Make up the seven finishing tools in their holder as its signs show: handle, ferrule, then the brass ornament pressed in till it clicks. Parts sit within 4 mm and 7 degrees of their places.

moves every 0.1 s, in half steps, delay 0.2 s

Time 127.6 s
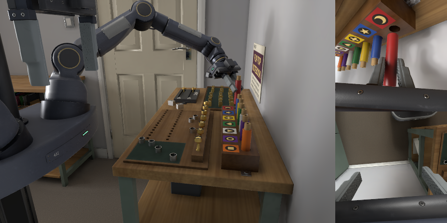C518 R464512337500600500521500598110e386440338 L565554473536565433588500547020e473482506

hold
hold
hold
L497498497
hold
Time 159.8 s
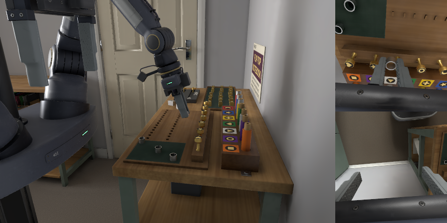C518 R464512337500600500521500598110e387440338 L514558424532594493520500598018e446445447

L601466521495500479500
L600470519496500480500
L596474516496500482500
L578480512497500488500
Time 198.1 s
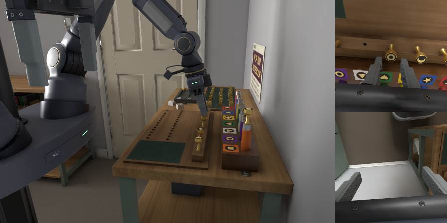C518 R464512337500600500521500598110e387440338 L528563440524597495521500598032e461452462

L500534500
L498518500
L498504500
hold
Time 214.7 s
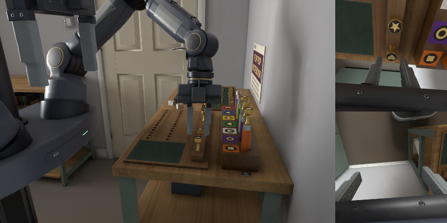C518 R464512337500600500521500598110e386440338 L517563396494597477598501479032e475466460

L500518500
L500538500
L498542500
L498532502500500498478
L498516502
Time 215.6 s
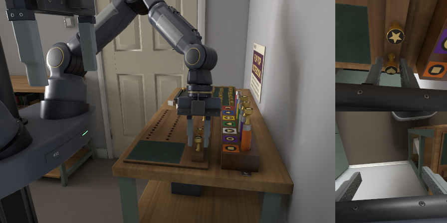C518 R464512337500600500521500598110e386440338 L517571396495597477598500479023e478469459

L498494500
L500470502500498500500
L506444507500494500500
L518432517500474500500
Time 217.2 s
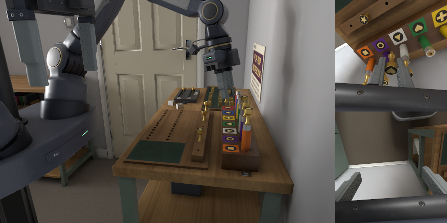C518 R464512337500600500521500598110e386440338 L542542417518597483567500574019e467457461

L549494549502446500500
L541510540502462500500
L529524529500476500500
L514520515500490498500
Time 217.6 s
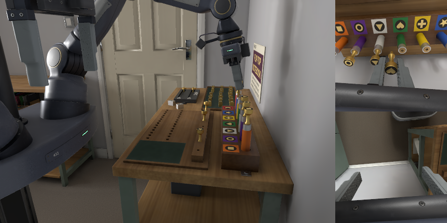C518 R464512337500600500521500598110e386440338 L553539427523597492532500595019e469459457

hold
hold
hold
hold
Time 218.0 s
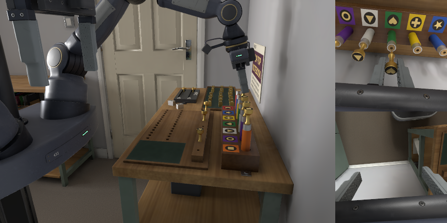C518 R464512337500600500521500598110e386440338 L558543431524597495521500598019e472462456

hold
L498498498
hold
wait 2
L496506501
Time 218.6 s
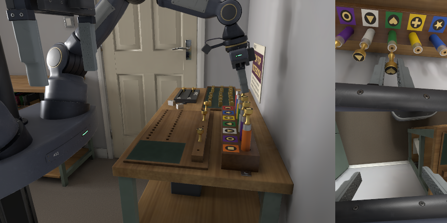C518 R464512337500600500521500598110e386440338 L557543431524597495521500598019e472462456

L495514503
L497516503
L498514502
L498514500
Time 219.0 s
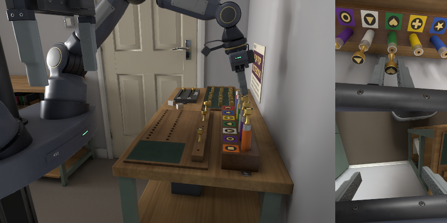C518 R464512337500600500521500598110e386440338 L557544431524597495521500598019e472462456

L496518501
L496520501
L496520501
L494520501
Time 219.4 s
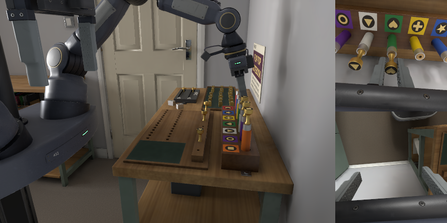C518 R464512337500600500521500598110e386440338 L557549431524597495521500598019e473463456

L494524501
L494524501
hold
L497514503
L498502502
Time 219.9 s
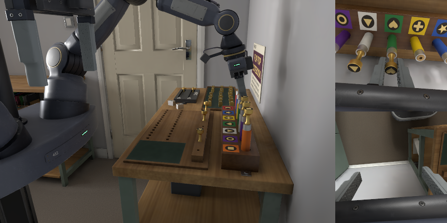C518 R464512337500600500521500598110e387440338 L557549431525597495521500598019e473463456

L498496500
L496490501
L496488501
hold
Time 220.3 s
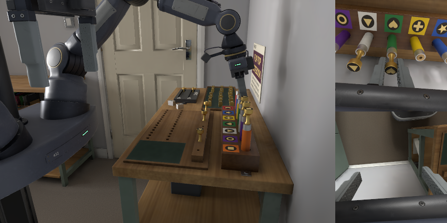C518 R464512337500600500521500598110e387440338 L557549431524597495521500598019e473464456

hold
hold
L498502500
L498506500498500500513
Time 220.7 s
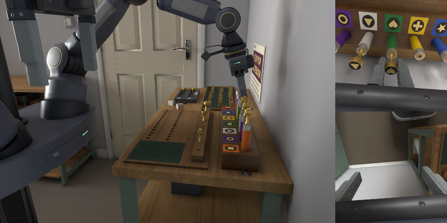C518 R464512337500600500521500598110e386440338 L557548431524597495521500598019e473463456

L498506500
hold
hold
L495498503
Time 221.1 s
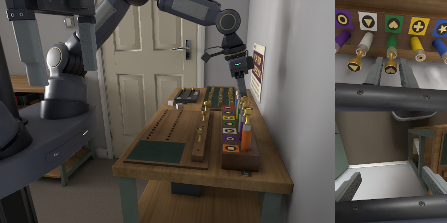C518 R464512337500600500521500598110e386440338 L557549431524597494521501598032e473464457

L475492507
L454488516
L443490537
L444496563e458460534
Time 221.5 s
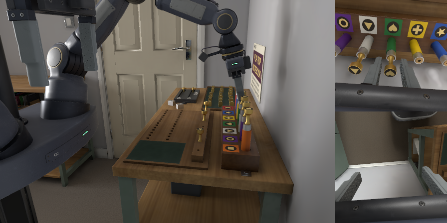C518 R464512337500600500521500598110e386440338 L554548432524597494521501598032e472462457

L454504582e466470540
L464510590
L472516598
L478518597
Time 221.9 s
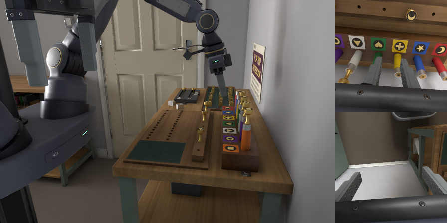C518 R464512337500600500521500598110e386440338 L543548445524597494521501598032e463454464

L482522594
L485526593
L487530591
L488534585
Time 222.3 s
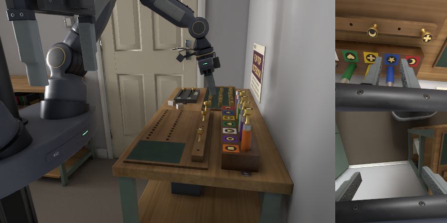C518 R464512337500600500521500598110e387440338 L539553466524597494521501598032e460452475

L491538563
L495536536502500500500
L497522515
hold
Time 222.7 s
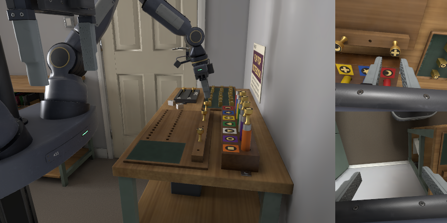C518 R464512337500600500521500598110e387440338 L537561481524597494521501598032e461455483

hold
hold
L500518500
L500538500
L500542498
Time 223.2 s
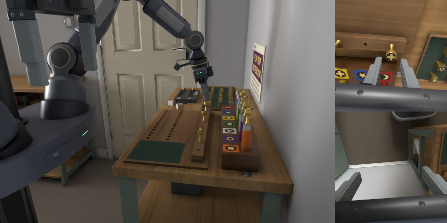C518 R464512337500600500521500598110e387440338 L537563482524597495521500598032e462456484

L500532498500498500500
L498518498
L498504500500500500500
hold
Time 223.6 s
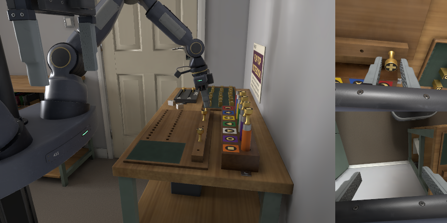C518 R464512337500600500521500598110e387440338 L537570482524597495521500598032e466460484

L498498500500500500478
hold
hold
hold
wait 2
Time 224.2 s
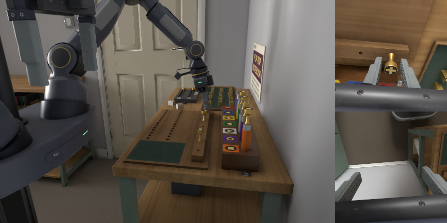C518 R464512337500600500521500598110e387440338 L537571482523597495520500598031e467460484

L498492498
L500470498
L503444493
L516426472
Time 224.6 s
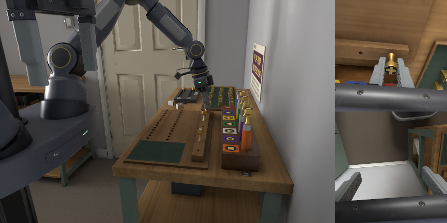C518 R464512337500600500521500598110e387440338 L537571482523597495520500598019e467460484

L530420449
L539430432
L545436425
L548444420
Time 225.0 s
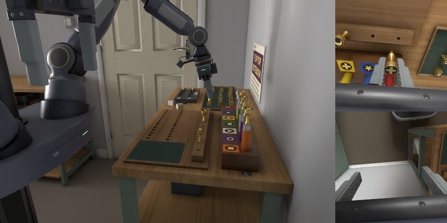C518 R464512337500600500521500598110e387440338 L541557476523597495520500598019e463455481

L548452418
L549460416
L548468418
L539488434
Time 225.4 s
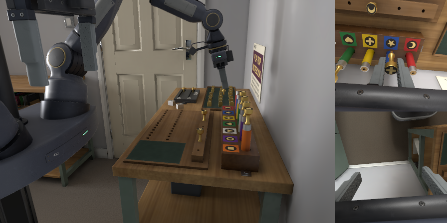C518 R464512337500600500521500598110e387440338 L551545460523597495520500598019e466457471

L527504453
L512508479
hold
hold
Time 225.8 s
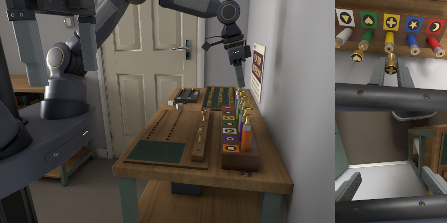C518 R464512337500600500521500598110e386440338 L560542445523597495520500598019e472462463

hold
hold
L498506500
L498514500
L498516500
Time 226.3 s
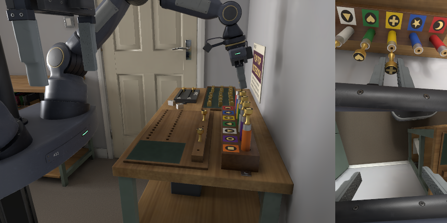C518 R464512337500600500521500598110e386440338 L560543445523597495520500598019e473463463

L498514500500500498500
L496514501
L496516501
L496520501
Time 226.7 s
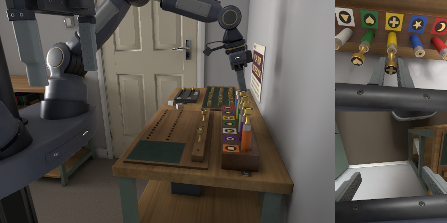C518 R464512337500600500521500598110e386440338 L560546445524597495521500598019e474464462

L496520501
L494520501
L495524503
L497524503
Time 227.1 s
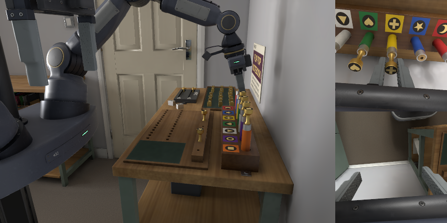C518 R464512337500600500521500598110e386440338 L560549445525597495520500598019e474464462

L496522501
L496512501
L496500501
L498494502
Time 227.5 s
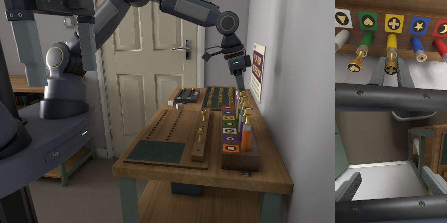C518 R464512337500600500521500598110e387440338 L560549445526597495520500598020e474464462

L498488500
L498486500
hold
hold
